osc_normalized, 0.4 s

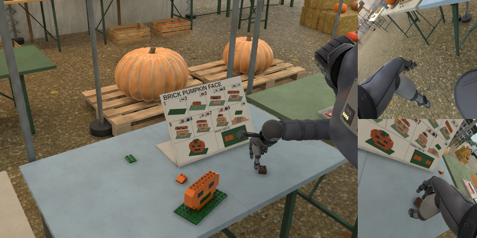R 211 -397 873, 1 1 -100, -5 -100 -1, 33, tips 15 14 125, 15 80 126, 6 44 74, -10 41 65, -22 39 58. L 186 249 866, -6 -2 -100, -100 -6 6, 96, tips 15 12 123, 21 -106 124, 4 -106 125, -13 -107 122, -28 -104 102. Base. Camera 638 711 1676, -10 -87 -48, -99 11 2

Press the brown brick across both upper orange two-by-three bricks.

[-0.266, -0.138, -0.149, -0.004, 0.007, -0.210, 0.32, 0.000, 0.000, 0.000, 0.000, 0.000, 0.000, 0.000, 0.000, 0.000, 0.000, -0.006, 0.002, 0.006, -0.001, 0.007, 0.000, 0.000, 0.000, 0.000, 0.000, 0.000, -1.00, 0.000, 0.000, 0.000, 0.000, 0.000, 0.000, 0.000, 0.000, 0.000, 0.000, 0.000, 0.000, 0.000, 0.000, 0.000, 0.000, 0.000, 0.000]
